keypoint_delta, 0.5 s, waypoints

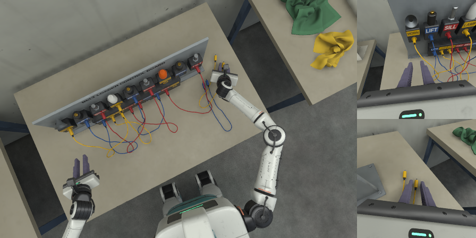R 247 1254 441, 14 71 69, 98 0 -20, 26. L -420 1045 -54, -32 70 63, 89 0 46, 26. Base. Camera 1284, 0 99 12, 100 0 0

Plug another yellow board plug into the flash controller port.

R502513505524499495473500505 L500500500 B500500500
